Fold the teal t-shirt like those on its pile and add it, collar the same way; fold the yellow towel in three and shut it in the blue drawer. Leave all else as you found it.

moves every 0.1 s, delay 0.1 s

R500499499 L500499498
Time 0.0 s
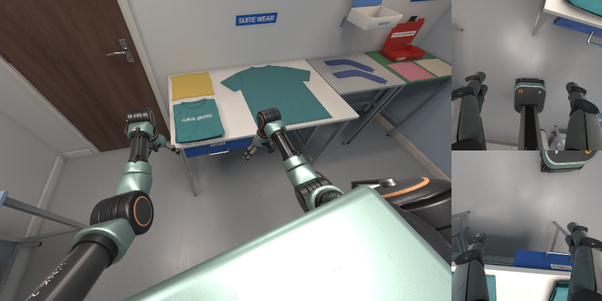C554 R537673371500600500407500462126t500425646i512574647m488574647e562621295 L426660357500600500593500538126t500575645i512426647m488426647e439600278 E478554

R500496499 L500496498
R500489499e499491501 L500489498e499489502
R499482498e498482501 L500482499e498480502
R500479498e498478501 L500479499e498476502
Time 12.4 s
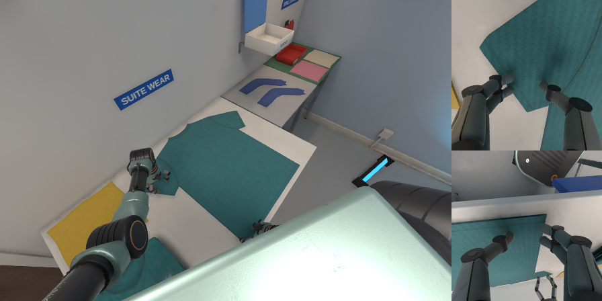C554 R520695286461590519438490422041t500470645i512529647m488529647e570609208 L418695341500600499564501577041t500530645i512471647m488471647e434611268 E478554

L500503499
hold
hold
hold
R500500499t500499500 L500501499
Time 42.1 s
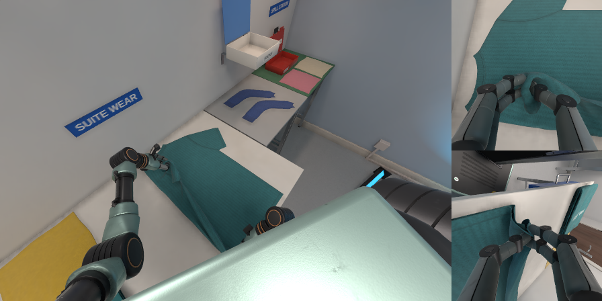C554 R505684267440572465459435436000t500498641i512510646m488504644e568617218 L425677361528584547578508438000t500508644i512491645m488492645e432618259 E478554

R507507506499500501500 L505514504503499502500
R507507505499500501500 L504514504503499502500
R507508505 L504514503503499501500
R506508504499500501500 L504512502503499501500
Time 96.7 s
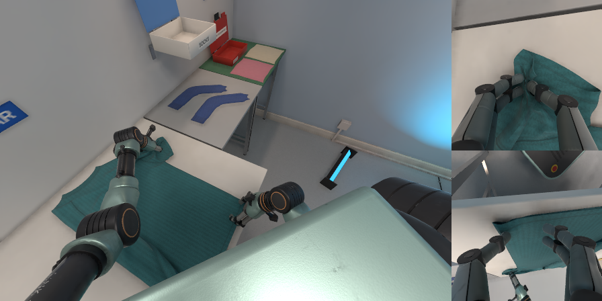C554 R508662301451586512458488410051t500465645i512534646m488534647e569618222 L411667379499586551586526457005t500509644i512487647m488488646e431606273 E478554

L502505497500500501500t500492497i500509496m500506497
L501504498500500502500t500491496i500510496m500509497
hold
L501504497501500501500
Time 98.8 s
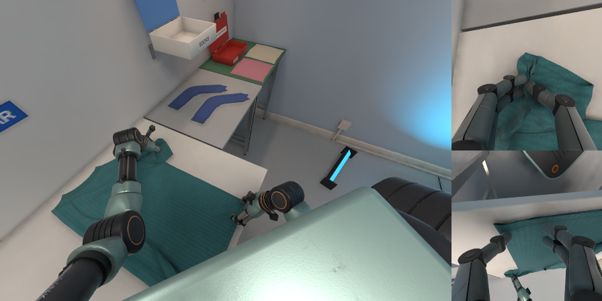C554 R509664302450586512458488410047t500467645i512532647m488532647e574619224 L411664377496585553585530458000t500505643i512492645m488490645e434609269 E478554

R502504502499500501500t500499500i500499500m500501500
R501502501i500501500m500501500
Ri500501500
Ri500501500
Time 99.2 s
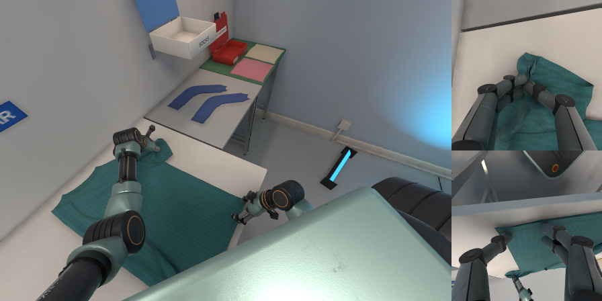C554 R510666303449586511458487410047t500468645i512531646m488532646e576619226 L411664377496585553585530458000t500505643i512492645m488490645e433609269 E478554

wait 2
R500500499
R499501499
R499501499
R499502499
hold
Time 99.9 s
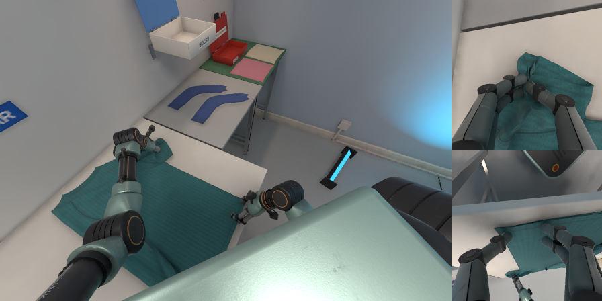C554 R509666303449585511458487410048t500467645i512532646m488532646e576619226 L411664377496585553585530458000t500505643i512492645m488490645e433609269 E478554

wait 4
Rt500502500i500498500m500498500
R499501498t500507499i500494499m500494499
R498501497498500501500t500512497i500491498m500491498
R498501496t500513497i500490498m500490498
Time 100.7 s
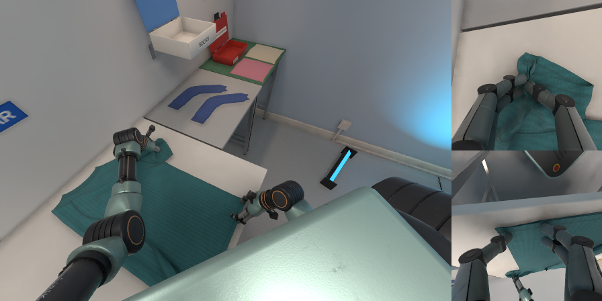C554 R509666303449586512458487410044t500469645i512530646m488531646e575619226 L411664377496585553585530458000t500505643i512492645m488490645e433609269 E478554

R499501497498500501500t500511498i500491499m500491499
R499500497498500501500t500505500m500495500
R499500498t500498502i500499501m500500501
hold
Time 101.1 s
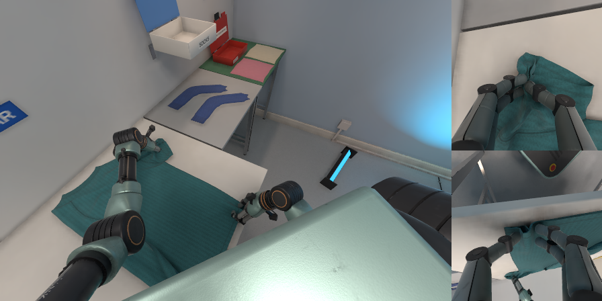C554 R509667302448585509458484411021t500483642i512520645m488520645e575619226 L411664377496585553585530458000t500505643i512492645m488490645e434609269 E478554

Rt500497502m500501501
Ri500500501
hold
R500501499
R499501498499500500500t500495501i500502500m500502500
R499501497498500501500i500503501m500502501
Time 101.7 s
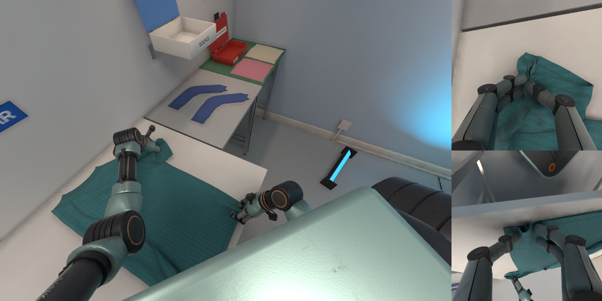C554 R508666302448585509458483411023t500481644i512520646m488521646e575619226 L411664377496585553585530458000t500505643i512492645m488490645e433609269 E478554

R499502497498500501500t500495502m500502501
R499502497498500501500t500497502i500501501m500500501
R499502497497500501500t500501500i500498499m500498499
R499503497t500506498i500493498m500493498
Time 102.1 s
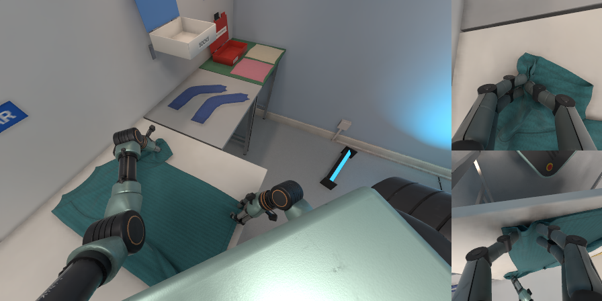C554 R508666301447584507458481411027t500478645i512522647m488523647e576619227 L411664377496585553585530458000t500505643i512492645m488490645e433609270 E478554

R499503497t500510497i500491497m500492497
Rt500507499i500494499m500494499
Rt500502500m500498500
Rt500498502i500500501
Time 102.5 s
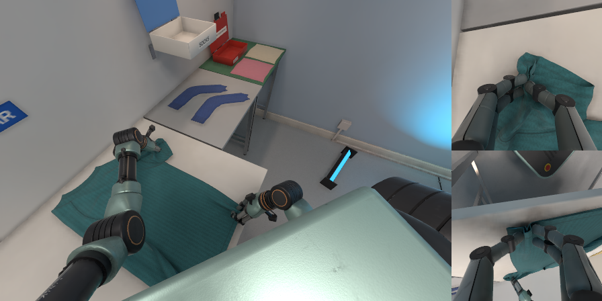C554 R508667301447584505458479412012t500486643i512515645m488516645e576619227 L411664377496585553585530458000t500505643i512492645m488490645e434609269 E478554

Rm500501501
Rt500497502i500501501
hold
R500501499i500501501
R499502498499500501500t500496502m500501501
R499502498497500501500t500495502i500502501
R500503497497500501500t500497502
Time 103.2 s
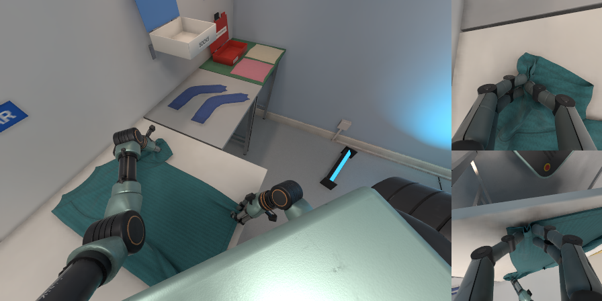C554 R507667301446584505458478412014t500486644i512516645m488517646e576619227 L411664377496585553585530458000t500505643i512492645m488490645e434609270 E478554

R500503497497500501500t500499501i500499500m500499500
R500504496497500501500t500504499i500496499m500495498
Rt500509497i500492498m500491497
R500503496498500500500t500509497i500492497m500491497
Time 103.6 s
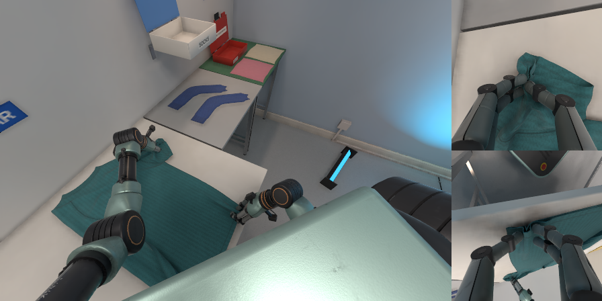C554 R507667300444583502459474413010t500488643i512515646m488515646e578619229 L411664377496585553585530458000t500505643i512492645m488490645e433609269 E478554

Ri500493498
Rt500502500m500498500
Rt500498502i500499501m500501501
Rt500497502m500502501
Ri500500501m500502501
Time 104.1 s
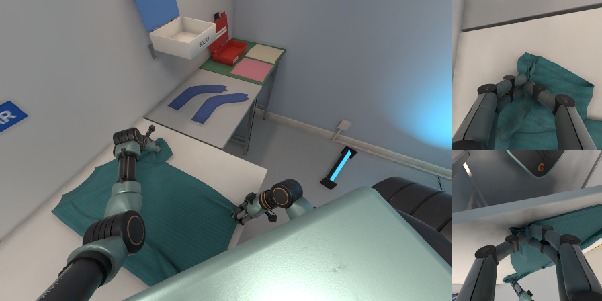C554 R507667299444583501459473413002t500492643i512512645m488510644e578619229 L411664377496585553585530458000t500505643i512492645m488490645e434609269 E478554

Rt500497501i500500501m500502501
hold
Rt500497501m500501501
R500502499500500500500t500496502i500503501m500502501
Rt500498501i500501501m500501500
R501502499499500500500t500503500i500498500m500496499
Rt500508497i500494498m500492497
R500502499t500508497i500493498m500492497
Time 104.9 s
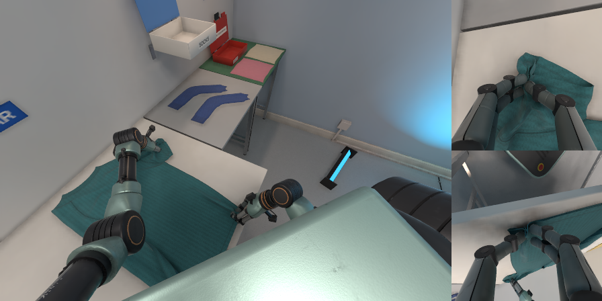C554 R507667299444583500459472413005t500491643i512512645m488513646e579619230 L411664377496585553585530458000t500505643i512492645m488490645e433609270 E478554

R500502499499500501500t500507497i500492498m500493498
hold
hold
Rt500507497
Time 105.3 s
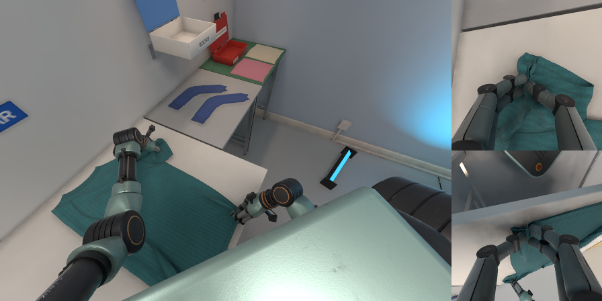C554 R507667299443582499459470414000t500493643i512511645m488509645e580619231 L411664377496585553585530458000t500505643i512492645m488490645e433609270 E478554

Ri500492498
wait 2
R500501499m500494498 L500497499
R500499499500499500500 L499494498
R500497498 L498492497500500499500
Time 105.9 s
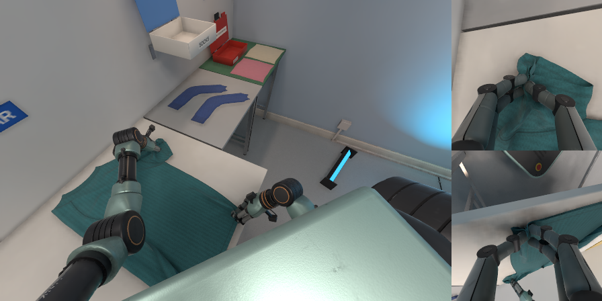C554 R507667299443582498460470413000t500493643i512510645m488509645e580619231 L411663377496585553585530458000t500505643i512492645m488490645e434610269 E478554

R499495498500499500500i500492497m500493497 L496490496499499498500
R499493497500498500500t500504499i500495499m500496499 L495488495499499497500
R498492497500498501500t500501500i500498500m500499500 L495486494500499497500m500507498
R498492496499498501500 L494487492500499497500
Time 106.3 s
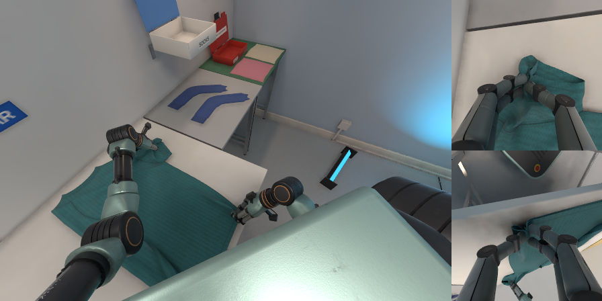C554 R507665298443582497462470413000t500493644i512510646m488509646e580619231 L409659375499586552587527458000t500505643i512492645m488490645e433610269 E478554

R498492495499498501500t500503499i500497499m500498499 L493487491499499497500
R498492494499498501500 L493487490499499497500i500507497m500507497
R497492493 L492488489500499497500
R497492493499499500500 L491489488500500497500
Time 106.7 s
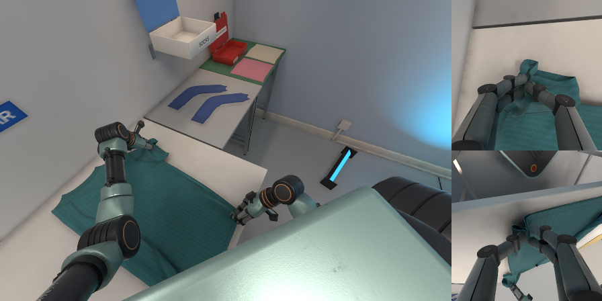C554 R506661296442581494464468412000t500493644i512510646m488509646e580619231 L407654372502586551589523459000t500505643i512492645m488490645e431611267 E478554

R497493493499499500500 L491490487t500492497
R496493493499499501500 L491490487500501498500
R496494492 L491491486499501498500
R497495492499500501500 L491493486499500498500t500492496m500507497
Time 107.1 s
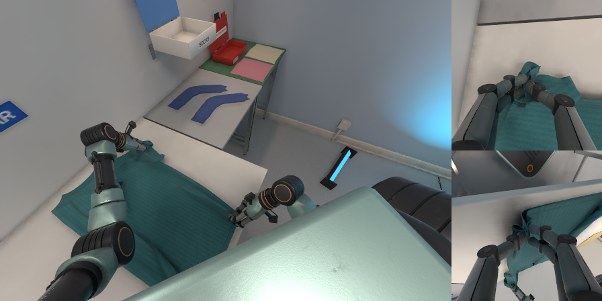C554 R504659294441580492466466412000t500493644i512510646m488509646e578620229 L403650367505586551589520459000t500504643i512493645m488490645e427613263 E478554

R497495492 L492494487500500498500
R497496493499500500500 L493495489
R497497494 L495496490
R498498496 L496497493
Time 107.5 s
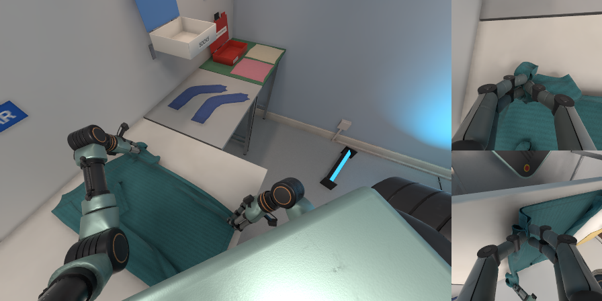C554 R503657291441580491466465413000t500493644i512510646m488509646e574619226 L399648362506586551589518459000t500504643i512492645m488490645e424615260 E478554

L499498497500500499500
hold
hold
hold
hold
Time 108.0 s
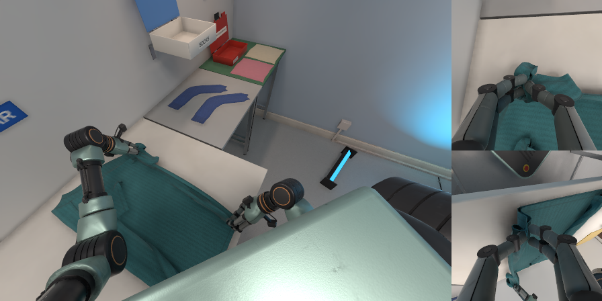C554 R502657290441580491466465413000t500493644i512510646m488509646e572619224 L399648361507586551589517459000t500504643i512492645m488490645e423616259 E478554

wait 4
R501499500
R502499501 B499501500
R502499502 B497503500
R503500503 B496505500
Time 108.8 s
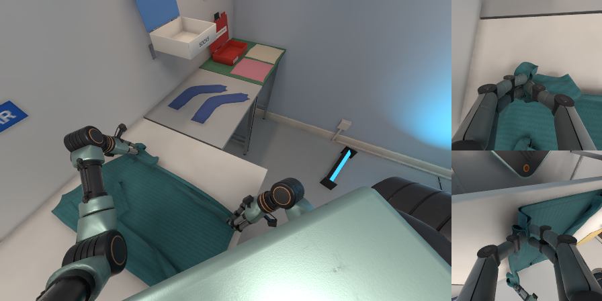C554 R503657291441580491466465413000t500493644i512510646m488509646e573619225 L399648361507586551589517459000t500504643i512492645m488490645e423616259 E478554

R504499505 B495506500
R504499507 B495507500
R505500509 B494508500
R506500510 B492509500
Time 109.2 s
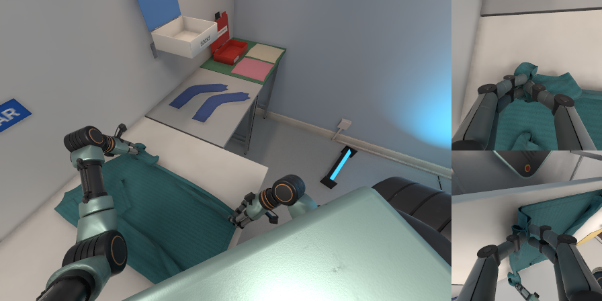C554 R504657293441580491466465413000t500493644i512510646m488509646e578620230 L399648361507586551589517459000t500504643i512492645m488490645e423616259 E478554

R506499510 B491510500
R507499511 B491511500
R507499511 B491512501
R508499513 B490513501
